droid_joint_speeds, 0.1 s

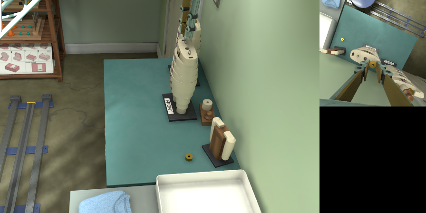R joints 6 53 48 0 79 -163, 1037 -109 358, 0 0 -100, 40 92 0, 26. Torso joints 152. Base. Camera 86 -809 1010, 57 48 -66, 68 -73 7

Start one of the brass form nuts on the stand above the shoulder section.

[0.00, 0.01, -0.01, 0.00, 0.00, 0.00, 0.94, 0.000, 0.000, 0.000, 0.00]
